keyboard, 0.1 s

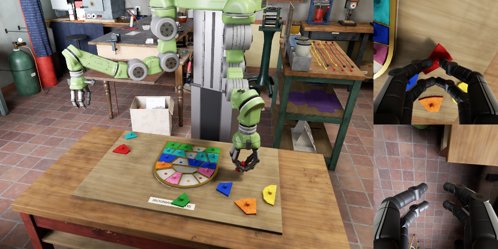R -533 608 1305, 0 100 0, -14 0 -99, 26, tips 18 -21 146, 18 21 147, -18 21 146, -18 -21 146. L 203 645 836, 1 100 0, 100 -1 -1, 8, tips 18 12 146, 18 -12 146, -18 -5 144, -18 6 143. Base. Camera 716, -1 49 87, 100 1 0

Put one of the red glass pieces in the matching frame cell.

L> a16 s2 e8 x8
